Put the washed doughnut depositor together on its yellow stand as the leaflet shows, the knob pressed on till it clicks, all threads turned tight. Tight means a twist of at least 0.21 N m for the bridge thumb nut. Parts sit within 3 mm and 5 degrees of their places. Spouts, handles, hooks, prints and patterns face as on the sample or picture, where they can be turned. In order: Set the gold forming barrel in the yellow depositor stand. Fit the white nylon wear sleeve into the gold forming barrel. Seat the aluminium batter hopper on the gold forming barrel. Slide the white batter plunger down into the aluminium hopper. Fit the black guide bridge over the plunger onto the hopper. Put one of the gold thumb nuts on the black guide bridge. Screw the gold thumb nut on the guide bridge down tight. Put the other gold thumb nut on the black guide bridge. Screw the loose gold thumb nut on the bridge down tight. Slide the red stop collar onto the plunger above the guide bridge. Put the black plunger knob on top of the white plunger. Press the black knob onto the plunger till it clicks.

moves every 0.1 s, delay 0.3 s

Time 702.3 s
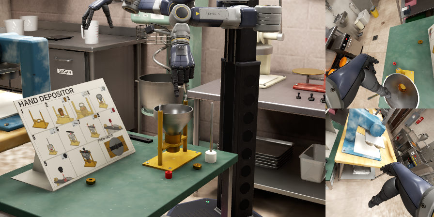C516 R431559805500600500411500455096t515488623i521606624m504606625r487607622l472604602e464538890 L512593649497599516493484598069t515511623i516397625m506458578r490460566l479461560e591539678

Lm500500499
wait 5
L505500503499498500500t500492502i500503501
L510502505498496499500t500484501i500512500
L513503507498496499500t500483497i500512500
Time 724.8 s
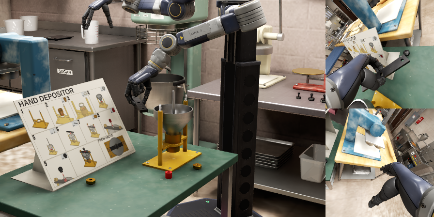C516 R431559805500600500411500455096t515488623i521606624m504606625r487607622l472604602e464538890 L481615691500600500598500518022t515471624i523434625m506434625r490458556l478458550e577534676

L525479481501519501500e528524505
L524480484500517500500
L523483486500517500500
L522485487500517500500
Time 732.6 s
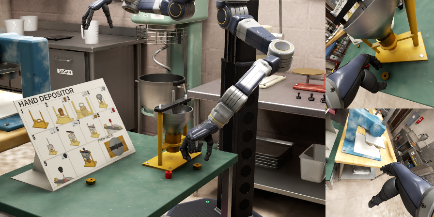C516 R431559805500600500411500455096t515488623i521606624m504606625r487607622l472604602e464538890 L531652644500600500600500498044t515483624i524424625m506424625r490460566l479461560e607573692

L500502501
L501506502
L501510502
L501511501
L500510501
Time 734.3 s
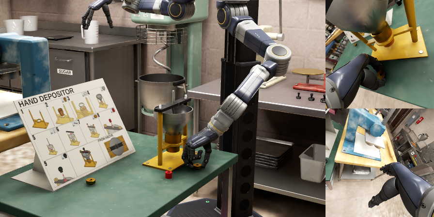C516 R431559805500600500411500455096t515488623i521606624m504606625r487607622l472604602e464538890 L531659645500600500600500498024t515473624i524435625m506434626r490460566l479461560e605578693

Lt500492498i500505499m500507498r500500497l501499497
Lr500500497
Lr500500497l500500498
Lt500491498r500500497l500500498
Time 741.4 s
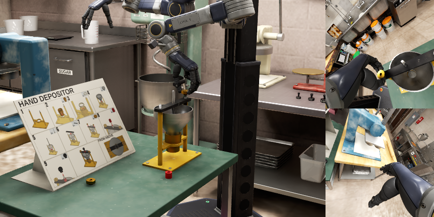C516 R431559805500600500411500455096t515488623i521606624m504606625r487607622l472604602e464537890 L522603683500600500410500543023t515471624i524434625m507434625r490457556l478459551e566528677

hold
hold
hold
L500500501500506500500t501486496i499507499m499510497e501504499
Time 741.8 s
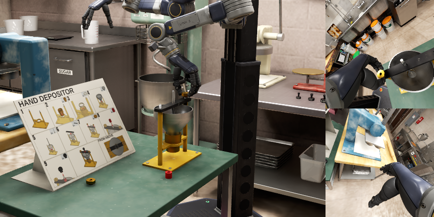C516 R431559805500600500411500455096t515488623i521606624m504606625r487607622l472604602e464537890 L522605683500600500410500543023t515471624i524434625m507433625r490457556l478459551e565527677

L500500501500515500500t502481494i498509498m499512496
L501500501500529500500e510502499
L501500500500542501500t500480494i498511497m500513496e521503499
L501500500500547501500i499511497e529500500
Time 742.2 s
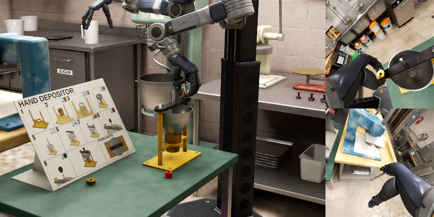C516 R431559805500600500411500455096t515488623i521606624m504606625r487607622l472604602e464537890 L522605683500600500415500552021t516470624i524434625m506433625r490457556l478459551e566528677

L500500500500548501500t499480493
L500500500500548500500e541499505
L500500500500548500500
L500500500500548501500t499486496i499505499m500509497
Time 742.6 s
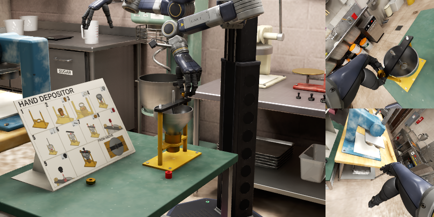C516 R431559805500600500411500455096t515488623i521606624m504606625r487607622l472604602e464537890 L522605684499600501457499590021t516470624i523435625m506434625r490457556l478459551e574528677

L500500501499547501500t500484495
L500500501500544500500e551497524
L500500501500542500500t500481494i499506498m500510496e545499525
L500500500500538501500t500485496i499505499m500508497e535501523
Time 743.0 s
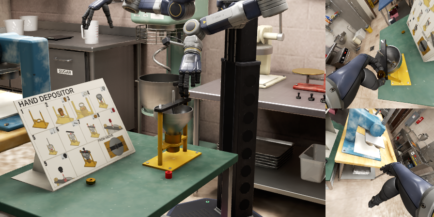C516 R431559805500600500411500455096t515488623i521606624m504606625r487607622l472604602e464537890 L522605684500600501527499596021t515471624i523436625m506435625r490457556l478459551e595525681

L500500501500533501500t500483494i499506498m500509496e525500518
L500500501500530501500t500484495i499505498m500508497e516502513
L499500500500525501500t500483495m500509497e512504508
L499499500500514501500m500508497
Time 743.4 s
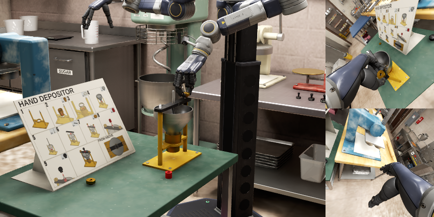C516 R431559805500600500411500455096t515488623i521606624m504606625r487607622l472604602e464537890 L522605684501600501576499565021t515471624i523436625m506435625r490457556l478459551e614524691

Lt499481494i500506498m500509496
Lt500478493i500507498m500510496
Lt500477492i499507498
Lt500486496i499504499m500506498
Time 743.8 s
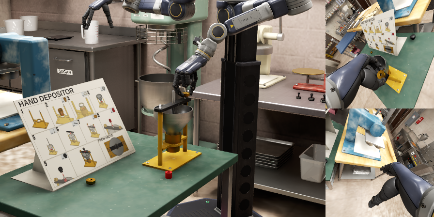C516 R431559805500600500411500455096t515488623i521606624m504606625r487607622l472604602e464538890 L522605684500600501591500541021t515472624i523436625m506435625r490457556l478459551e619524695

L499500500500499500500t500498500i499500500m500501500
L500500500500496500500t500501500i500499500m500499500
L501499501500491500500t500502500i500497500m500497500
L502500501500483499500t500503500i500496500m500496500e501521495
L502500501500470499500i500496500
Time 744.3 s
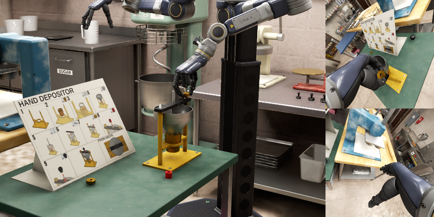C516 R431559805500600500411500455096t515488623i521606624m504606625r487607622l472604602e464537890 L522605683500600501591500542023t515474624i523436625m506435625r490457556l478459551e619525695

L501499500499460500500t500502500i500498500
L500499500499453500500m500499500r500501501l500501501
L500499500500450500500i500499501m500499500r500500503l500501504e447524466
L500499500499449499500m500499500r500502506l500501503
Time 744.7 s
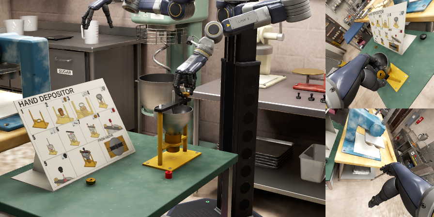C516 R431559805500600500411500455096t515488623i521606624m504606625r487607622l472604602e464537890 L522605684500600501577499564030t515476624i523432625m506431625r490457556l478459551e619533693

L501500501499449499500i500498500m500499500r500501503l501502504e435511474
Re500500500 L501500502500449499500i500499500r500503504l501502503e434487481
L501499502500449499500r500502503l501501503e438466488
L501498502500449498500r500501503e446461495
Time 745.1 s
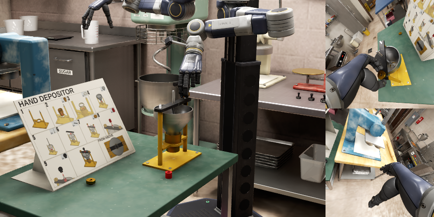C516 R431559805500600500411500455096t515488623i521606624m504606625r487607622l472604602e464537890 L522605683499600501516499599032t515477624i523431626m506430625r490458560l478460554e600544681

L501498501500450499500t500499500r500499503l500499502e454465502
L500499501500458499500t500493499i500503499m500503499r500499501e469476503
L501499500500470500500t500497500i500504500m500503500r500500501e484490502
L501499500500485500500t500496500i500505500m500504500r500500501
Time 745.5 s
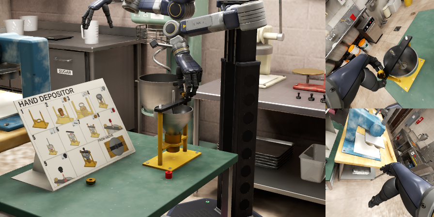C516 R431559805500600500411500455096t515488623i521606624m504606625r487607622l472604602e464537890 L522605683499600500443499582033t515477624i523429625m506430625r490461564l479461558e575535676

L502499500500498500500t500502500m500504500
L501499501500507500500t500499500i500501500m501500500
L501500501500514500500t501492498i500503499m500502499r500500499l500500499
L501500500500527500500t501486497i499505499m500503499r500500497l500500497e509501500
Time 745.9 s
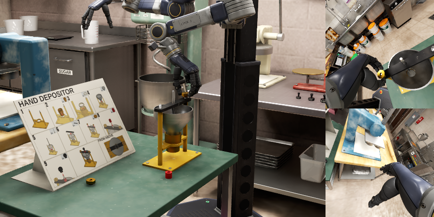C516 R431559805500600500411500455096t515488623i521606624m504606625r487607622l472604602e464537890 L522605683500600500412500548025t515473624i524433625m506433625r490460566l479461559e567528677

L501499500500540500500t500490498i499504499l501500497
L501499500500546500500t500489497i499505498m500504498r500500497e527499501
L502499500500547500500t500487497i499506498m500505498r500500497l501499498
L501499500500546501500t500486496i500507498m500506498l500500498e541495507
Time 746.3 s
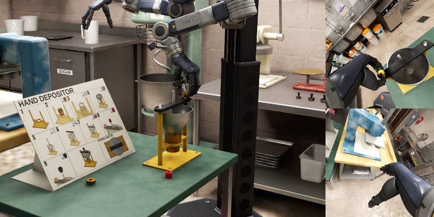C516 R431559805500600500411500455096t515488623i521606624m504606625r487607622l472604602e464537890 L522605683500600500425500567023t516472624i524434625m506434625r490460565l478461558e569528677

L501499500500546501500t500485496r500500497l500500498
L501499500500547500500t500483495i499508498m500507498r500500497l500500498e557500516
L501499500499547500500t501482494m500507497l500499498
L500499500500544501500t501480493i498509497m500508496r500499498l500499498
